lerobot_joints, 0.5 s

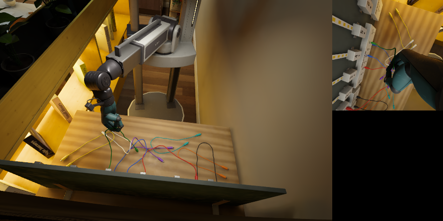R joints 31 97 121 20 -86 92, 664 -248 265, 56 64 -53, -17 -53 -83, 0, tips 16 44 103, 20 51 103, 7 32 70, -8 29 64, -18 31 57. Torso joints 705. Base. Camera 1011 -161 899, -57 15 -81, 12 99 9
{"j1.pos": 31.1, "j2.pos": 97.2, "j3.pos": 121.3, "j4.pos": 19.8, "j5.pos": -85.7, "j6.pos": 91.5, "grip.pos": 0, "thumb_x.pos": 15.5, "thumb_y.pos": 43.9, "thumb_z.pos": 102.5, "index_x.pos": 19.8, "index_y.pos": 51.5, "index_z.pos": 103.3, "middle_x.pos": 6.8, "middle_y.pos": 32.4, "middle_z.pos": 69.7, "ring_x.pos": -8.1, "ring_y.pos": 28.9, "ring_z.pos": 63.7, "little_x.pos": -17.6, "little_y.pos": 30.8, "little_z.pos": 56.5, "t1.pos": 705.0, "forward.pos": 0.0, "left.pos": 0.0, "turn_left.pos": 0.0}

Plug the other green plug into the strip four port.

{"j1.pos": 32.0, "j2.pos": 93.0, "j3.pos": 66.7, "j4.pos": 12.2, "j5.pos": -80.6, "j6.pos": 99.3, "grip.pos": 1, "thumb_x.pos": 20.3, "thumb_y.pos": 60.8, "thumb_z.pos": 89.2, "index_x.pos": 24.8, "index_y.pos": 32.7, "index_z.pos": 85.2, "middle_x.pos": 6.7, "middle_y.pos": 32.3, "middle_z.pos": 70.6, "ring_x.pos": -7.8, "ring_y.pos": 29.3, "ring_z.pos": 62.4, "little_x.pos": -16.5, "little_y.pos": 30.9, "little_z.pos": 57.5, "t1.pos": 705.0, "forward.pos": -0.1, "left.pos": 0.0, "turn_left.pos": 0.0}
